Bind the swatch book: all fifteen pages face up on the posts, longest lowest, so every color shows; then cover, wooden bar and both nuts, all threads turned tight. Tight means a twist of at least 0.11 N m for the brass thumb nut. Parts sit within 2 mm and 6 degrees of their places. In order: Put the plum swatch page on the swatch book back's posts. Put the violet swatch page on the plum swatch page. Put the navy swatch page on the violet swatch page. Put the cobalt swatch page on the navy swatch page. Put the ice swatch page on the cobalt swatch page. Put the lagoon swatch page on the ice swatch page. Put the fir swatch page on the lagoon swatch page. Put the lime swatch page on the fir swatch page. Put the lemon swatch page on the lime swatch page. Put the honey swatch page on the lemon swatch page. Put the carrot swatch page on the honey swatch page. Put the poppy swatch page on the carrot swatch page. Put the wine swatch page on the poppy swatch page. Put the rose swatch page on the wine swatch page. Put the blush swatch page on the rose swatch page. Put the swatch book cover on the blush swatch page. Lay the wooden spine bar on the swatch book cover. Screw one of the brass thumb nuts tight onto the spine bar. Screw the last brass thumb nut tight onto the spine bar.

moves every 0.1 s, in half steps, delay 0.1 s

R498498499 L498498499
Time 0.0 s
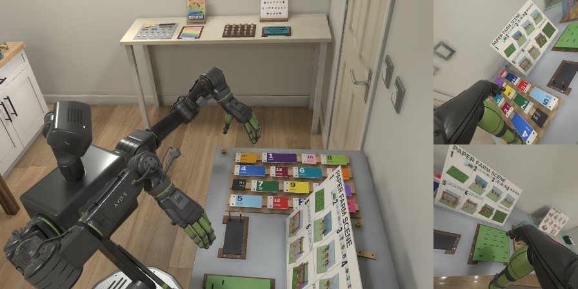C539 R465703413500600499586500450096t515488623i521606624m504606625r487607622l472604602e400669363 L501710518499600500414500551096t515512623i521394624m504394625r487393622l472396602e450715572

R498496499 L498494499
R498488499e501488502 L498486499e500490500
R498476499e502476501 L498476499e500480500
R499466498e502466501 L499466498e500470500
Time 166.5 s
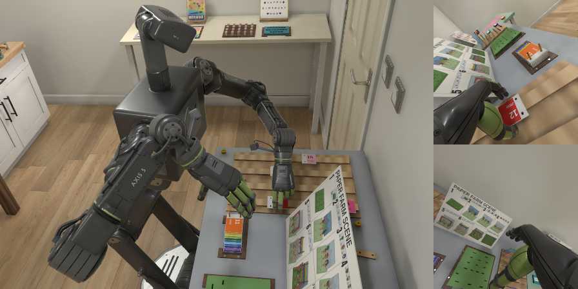C539 R489663399500600500595500470096t515488623i521606624m504606625r487607622l472604602e417654363 L531761488500600499514501599066t514494624i524414626m506413625r490460566l479461560e517708584

L499512502
L499506502
hold
Lt501499501
hold
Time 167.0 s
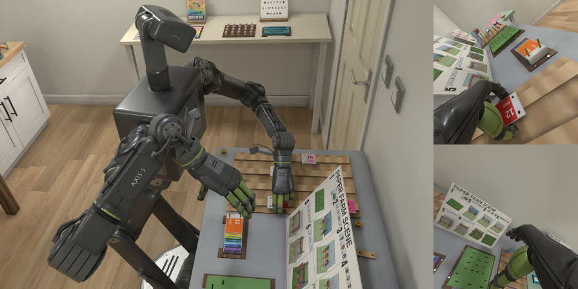C539 R489663399500600500595500470096t515488623i521606624m504606625r487607622l472604602e417654363 L531764488500600499513501599066t515494624i524413626m506413625r490460566l479461560e516709584

hold
L499500502t500495500i500504500m500505500
Lt500496500
L499498502m500505500
Lt500496500i500504500m500504500
Lt500496500i500504500
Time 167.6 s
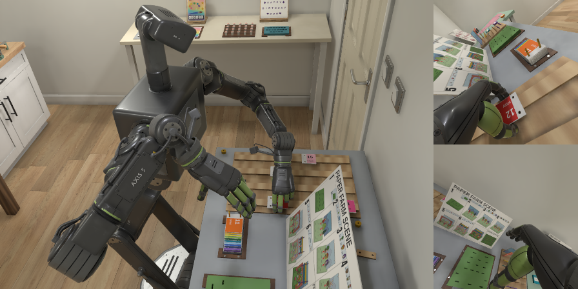C539 R489663399500600500595500470096t515488623i521606624m504606625r487607622l472604602e417655363 L531764488500600499513501599060t515492625i524417626m506418625r490460566l479461560e516709584

Lt500496500
Lt500498500i500501500
Lt500495500i500501500m500502500r500499498l500500498
Lr500500497
Lt501494500i500503500m500503500l500500497
Li500503499r500500497
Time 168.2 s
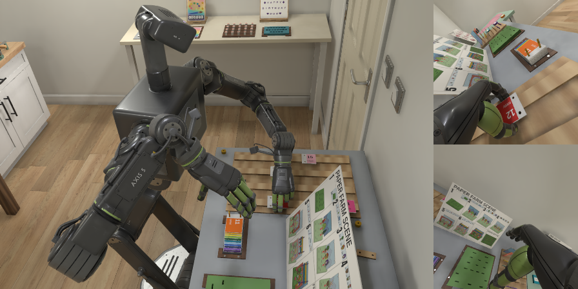C539 R489663399500600500595500470096t515488623i521606624m504606625r487607622l472604602e417654363 L531764488500600499513501599056t515490625i524420626m506420625r490460564l479461558e516709584

Ll500500498
L498492501m500503499r500499498l500499498
L496480501500502500500r500499498
L493460498500506500500
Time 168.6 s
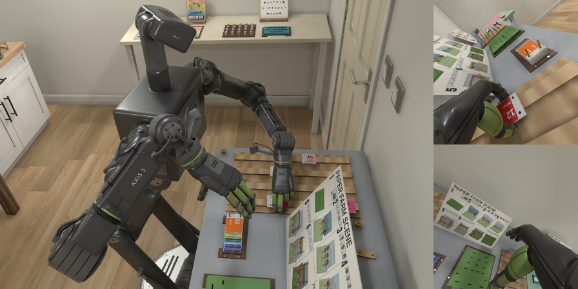C539 R489663399500600500595500470096t515488623i521606624m504606625r487607622l472604602e417655363 L531763488500600499514501599055t515490625i524420625m506421625r490460561l479460555e516708584

L488444493500512500500
L475434487500524500500
L466436479500536500500
L458452473500544500500
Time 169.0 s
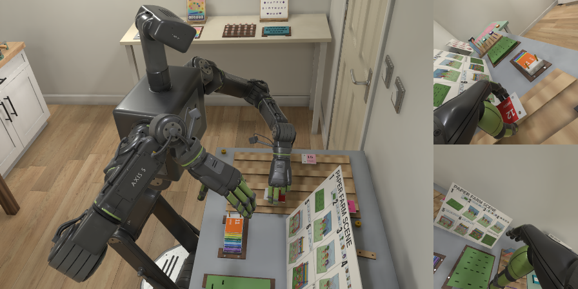C539 R489663399500600500595500470096t515488623i521606624m504606625r487607622l472604602e417654363 L527751485500600499527501596055t515490625i524420625m506421625r490459560l478460555e520705583

L455470470500550500500
L453486470500550500500
L453494468501552502500
L453498470501552502500
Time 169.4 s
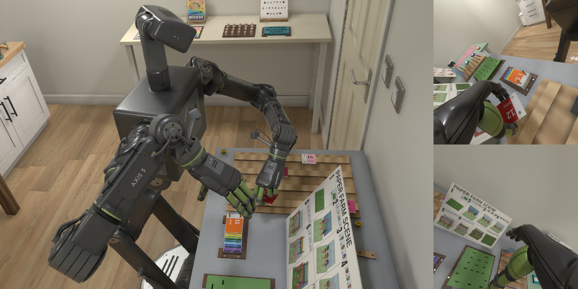C539 R489663399500600500595500470096t515488623i521606624m504606625r487607622l472604602e417654363 L518746479500600499560501580055t515490625i524420625m506421625r490459560l478460555e526705572

L453500470500550500500t499494500l500500499
L453498470500550500500
L453498470500550500500
L453498470500550500500
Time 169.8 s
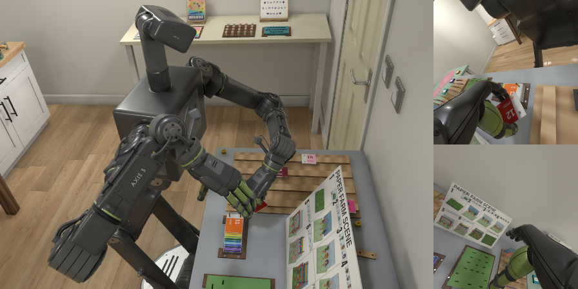C539 R489663399500600500595500470096t515488623i521606624m504606625r487607622l472604602e417654363 L507745472499600499586501551055t515490625i524420625m506420625r490459560l478460554e530706557

L453500470500550500500
L453502470500550500500
L454506472500550500500
L458510473500544500500
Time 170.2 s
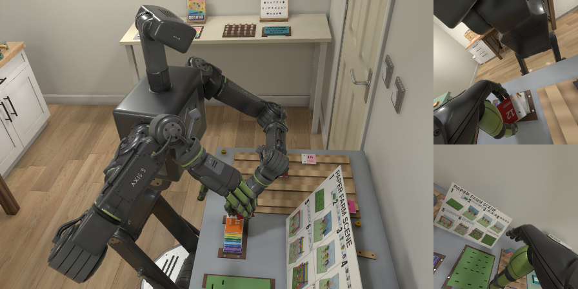C539 R489663399500600500595500470096t515488623i521606624m504606625r487607622l472604602e417654363 L497746465499600500599501515055t514490625i524420625m506420625r490459560l478460554e531706540

L464514478500538500500
L475512487500528500500
L483508493500516500500
L493504498500506500500
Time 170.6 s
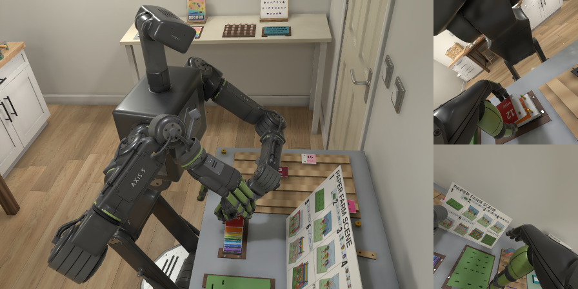C539 R489663399500600500595500470096t515488623i521606624m504606625r487607622l472604602e417654363 L491749460499600500599501490055t514490625i524420625m506420625r490459560l478460554e529706527

hold
hold
Lt501494499
hold
hold
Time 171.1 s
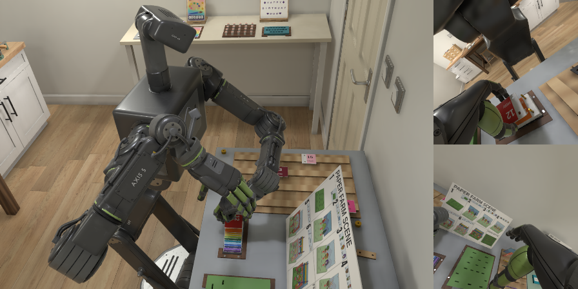C539 R489663399500600500595500470096t515488623i521606624m504606625r487607622l472604602e417654363 L490750460499600500599502488055t514490625i524420625m506420625r490459560l478460554e528706526

hold
hold
hold
L499502517496502501500
L501506529492504500500
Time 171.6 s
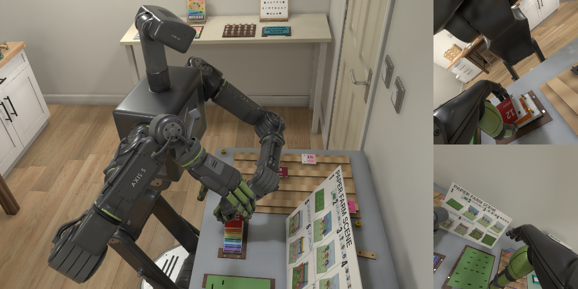C539 R489663399500600500595500470096t515488623i521606624m504606625r487607622l472604602e417654363 L490750460498600500599502488055t515490624i524420625m506420625r490459560l478460554e528706526

L502508527490504501500
L502508520
L499506511
L497506505
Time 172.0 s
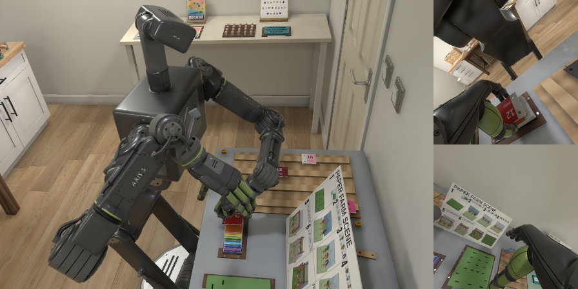C539 R489663399500600500595500470096t515488623i521606624m504606625r487607622l472604602e417654363 L491752465498600495599502486055t515490624i524420625m506420625r490459560l478460554e529708532

L499504502498500501500
L499502502
L501500502
hold
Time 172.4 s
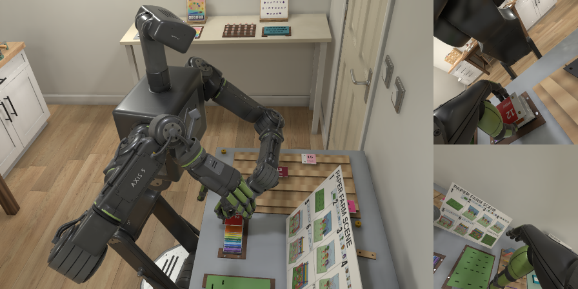C539 R489663399500600500595500470096t515488623i521606624m504606625r487607622l472604602e417654363 L491753465497600494599502486055t515490624i524420625m506420625r490459560l478460554e528709533

L498500501
L496500501
L497500503
L499500504
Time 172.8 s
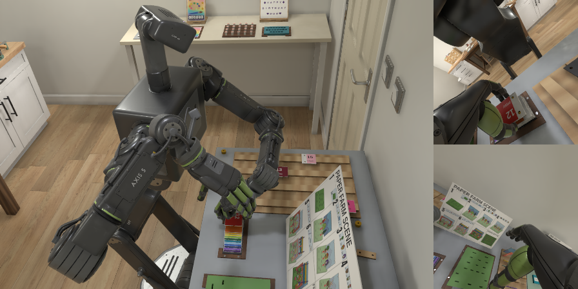C539 R489663399500600500595500470096t515488623i521606624m504606625r487607622l472604602e417654363 L491753465497600494599502486055t515490624i524420625m506420625r490459560l478460554e528709533

L501502502
L501502502
hold
L499500502
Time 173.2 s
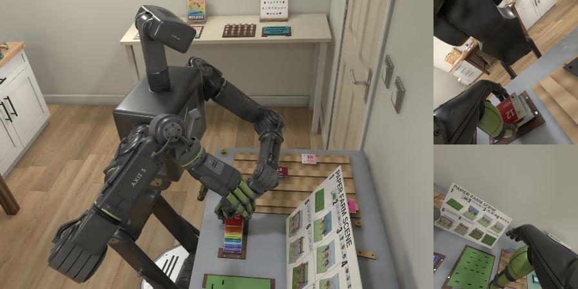C539 R489663399500600500595500470096t515488623i521606624m504606625r487607622l472604602e417654363 L491754465497600494599502486055t515490624i524420625m506420625r490459560l478460554e528709533

hold
hold
L499502502
L499508502
L499516502
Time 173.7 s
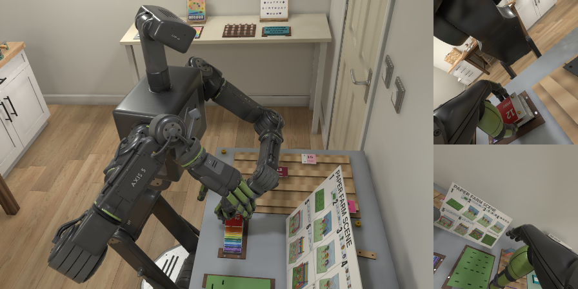C539 R489663399500600500595500470096t515488623i521606624m504606625r487607622l472604602e417654363 L491755465497600494599502486055t515490624i524420625m506420625r490459560l478460554e528709533

L499520502
L499518502
L499510502
L499504502
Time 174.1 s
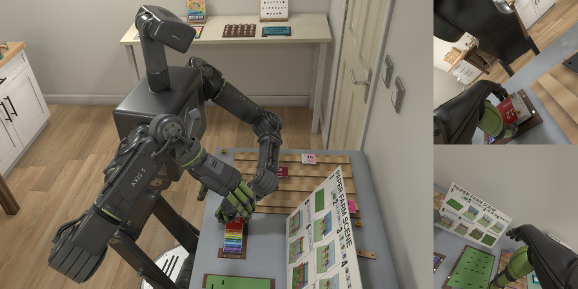C539 R489663399500600500595500470096t515488623i521606624m504606625r487607622l472604602e417654363 L491758465497600494599502486055t515490624i524420625m506420625r490459560l478460554e527711534

hold
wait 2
L499500502t500497500i500501500m500502500
Lt501500500i500500501m500501500
Lt500502500i500498500m500498500
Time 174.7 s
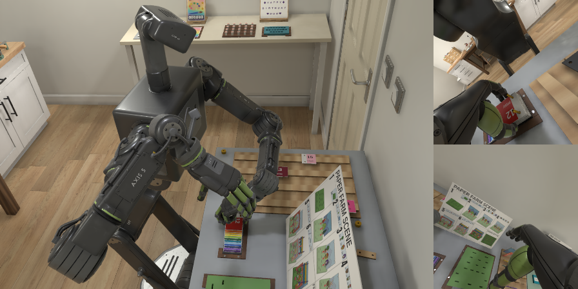C539 R489663399500600500595500470096t515488623i521606624m504606625r487607622l472604602e417654363 L491759465497600494599502486055t515490624i524420625m506420625r490459560l478460554e527711534

Lt500504500i500496500m500495500
L499496502t500504500i500495500m500495500
L498492501t500502500i500495500m500495500r500500501l500500501
L500486500r500500502l501501502
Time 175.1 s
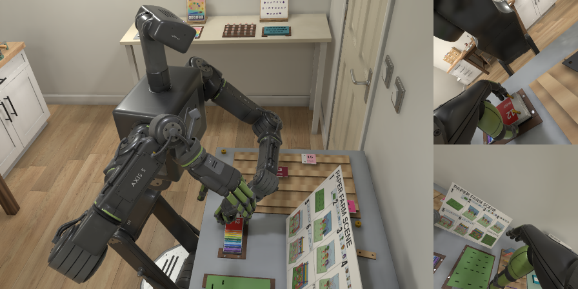C539 R489663399500600500595500470096t515488623i521606624m504606625r487607622l472604602e417654363 L491759465497600494599502486064t515494624i524415625m506416625r490459560l478460554e527711534

L499480502r499499503l501502503
L499466504t500499500r499500503l501501503e514482498
L502452508500496500500l500500502e517478501
L512450517500488500500r500500502l500500502
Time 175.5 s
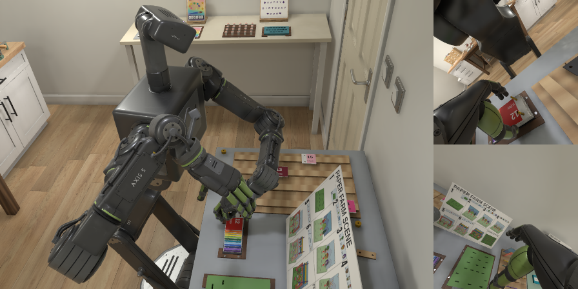C539 R489663399500600500595500470096t515488623i521606624m504606625r487607622l472604602e417654363 L491753465497600494599502486065t515494624i524413625m506413625r490459563l479461557e528709534

L520458531500480500500r500500502
L534472550502468499500
L543486564502456501500r500501501
L549494571501450502500l500499501
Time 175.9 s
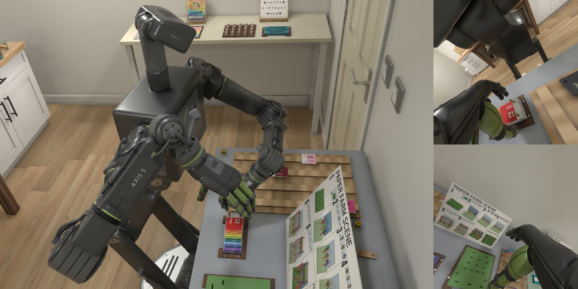C539 R489663399500600500595500470096t515488623i521606624m504606625r487607622l472604602e417654363 L497746473499600495600502506065t515493624i524413625m506413625r490459565l479462559e532706543

L549498573501450502500
L552500574502450501500
L551500572502450501500
L551498572501448502500
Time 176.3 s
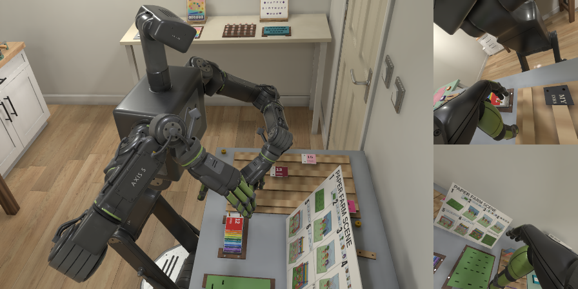C539 R489663399500600500595500470096t515488623i521606624m504606625r487607622l472604602e417654363 L507746487499600495592503538065t515493624i524413625m506413625r490460566l478461560e529704569

L550498575501448502500
L551498577502448499500
L552500574502450499500
L552500574502450501500
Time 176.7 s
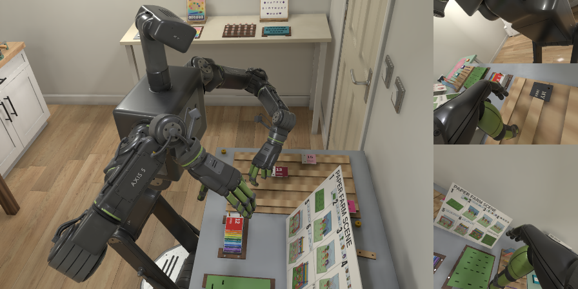C539 R489663399500600500595500470096t515488623i521606624m504606625r487607622l472604602e417655363 L520745504500600496567503574065t515493624i524413625m506413625r490460566l478461560e520697591

L551504572501450502500
L551516570500450500500
L548530569502452499500
L539542559502460501500
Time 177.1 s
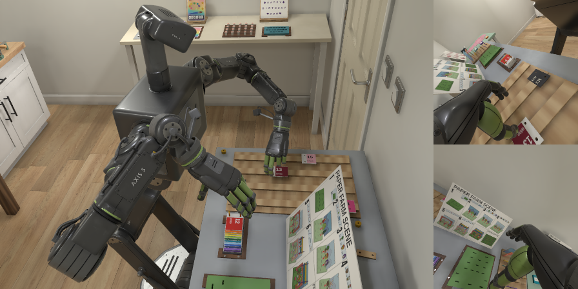C539 R489663399500600500595500470096t515488623i521606624m504606625r487607622l472604602e417655363 L531748520500600497534503594065t515493624i524413625m506413625r490460566l478461560e509688606

L531548545502470499500
L518540526500480500500
L509524514500490500500
L502510506
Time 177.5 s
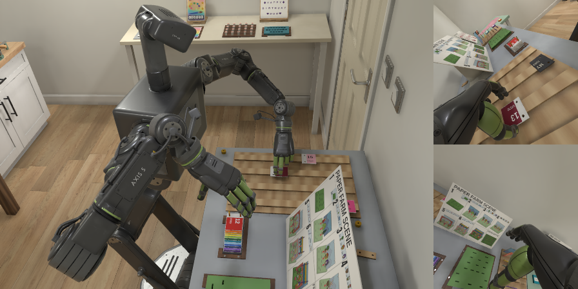C539 R489663400500600500595500470096t515488623i521606624m504606625r487607622l472604602e417655363 L537757528499600498514502599065t515493624i524413625m506413625r490460566l478461560e504685610

hold
hold
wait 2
L499498498
hold
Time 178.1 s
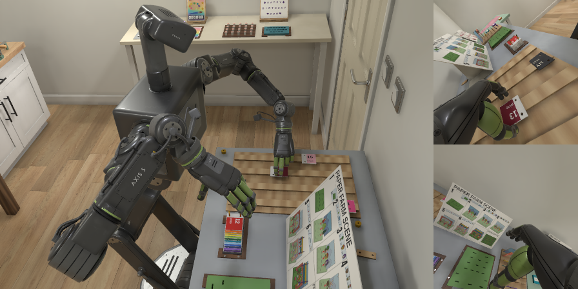C539 R489663400500600500595500470096t515488623i521606624m504606625r487607622l472604602e417654363 L537758529500600498514502599065t515493624i524413625m506413625r490460566l478461560e504685611

L499498498
hold
hold
hold
L498510501500498500500e504498499
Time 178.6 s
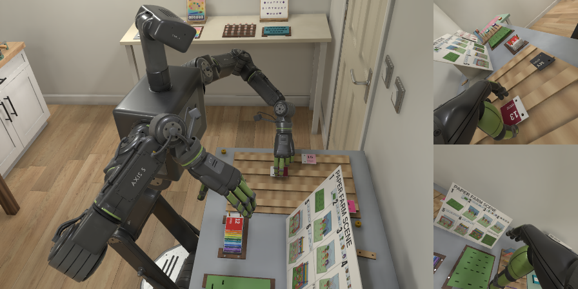C539 R489663400500600500595500470096t515488623i521606624m504606625r487607622l472604602e417654363 L537758528500600498514502599065t515493624i524413625m506413625r490460566l478461560e504685610

L498520499
L500522500
L498520501
L498514501
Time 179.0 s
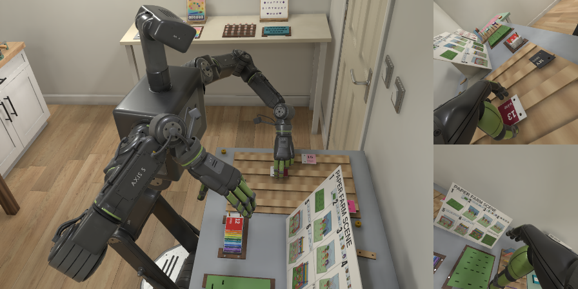C539 R489663400500600500595500470096t515488623i521606624m504606625r487607622l472604602e417655363 L537762528499600499513502599065t515493624i524413625m506413625r490460566l478461560e505686610

hold
L500500500
hold
hold
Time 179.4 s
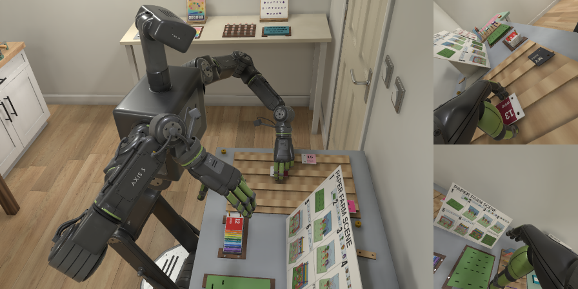C539 R489663400500600500595500470096t515488623i521606624m504606625r487607622l472604602e417655363 L537764528500600498513502599065t515493624i524413625m506413625r490460566l478461560e505687609

L498498501
hold
L498500501
hold
L498502501
hold
L498498501
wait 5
